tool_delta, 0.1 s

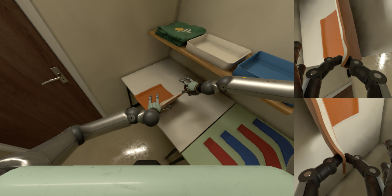R 294 573 521, -15 75 65, -32 -66 68, 0, tips 0 -10 144, 23 78 145, 0 7 148, -23 78 145. L 64 574 359, 20 71 67, 23 64 -74, 0, tips 0 10 145, 23 -78 145, 0 -6 148, -23 -78 145. Base. Head 0 53. Camera 1544, 0 80 60, 100 0 0

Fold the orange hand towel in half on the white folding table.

R496472503505499500500t500533478i500500500m500451459r500500500 L505527506497501499501t500466477i500500500m500548459r500499500 B500500500 E499500
